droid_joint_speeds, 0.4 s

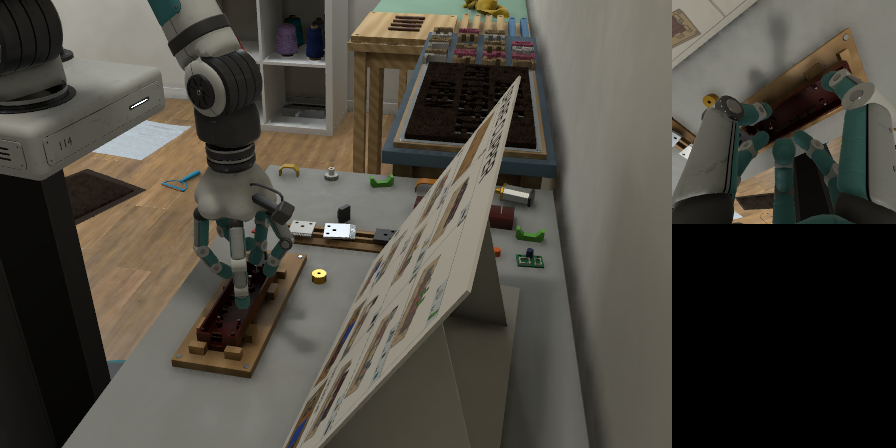R joints 14 22 126 1 32 156, 467 -96 876, 1 1 -100, -99 -16 -1, 36, tips 0 -37 147, 73 -24 147, 12 17 147, 12 -17 99, -27 -9 149. Torso joints 670. Base. Camera 842 -751 1364, -30 81 -50, 94 34 0

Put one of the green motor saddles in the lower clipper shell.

[-0.57, -0.02, 0.07, 0.12, -0.15, -0.10, 0.77, 0.000, 0.000, 0.000, 0.000, 0.000, 0.000, 0.000, 0.000, 0.000, -0.001, 0.000, -0.002, 0.000, 0.000, 0.000, 0.000, 0.000, 0.000, 0.000]
